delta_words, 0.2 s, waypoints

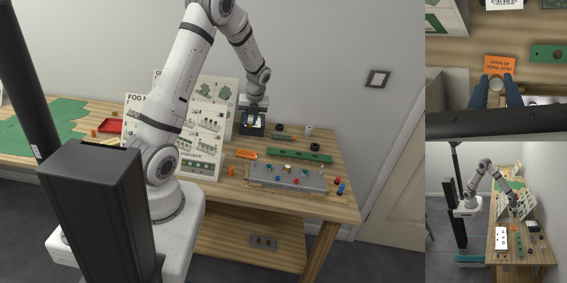R 171 560 956, 0 98 18, 99 2 -10, 23. Base. Camera 734, 2 57 82, 100 -3 0

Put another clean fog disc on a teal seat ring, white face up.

R right 31 down 20 near 44 ccw 1 tipright 1 close 23 B500500500
